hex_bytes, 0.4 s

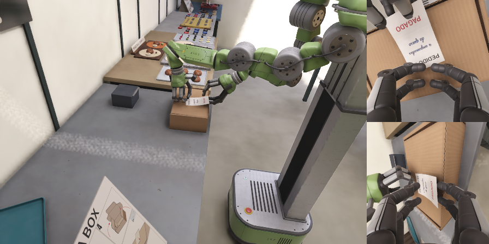R 157 574 1037, -74 67 8, 66 75 -8, 34, tips 19 -23 147, 18 27 147, -18 29 147, -18 -23 147. L 43 608 1038, 26 97 -2, -43 10 -90, 8, tips 18 12 130, 18 -12 130, -18 -12 131, -18 12 131. Base. Camera 697, 4 58 81, 100 -7 0

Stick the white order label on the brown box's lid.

A018075B377580A7FBC268008008008007CA7FC8007A88008008008008047FD7FF800800800F028008008008008008008007FE7F280080D804800800800
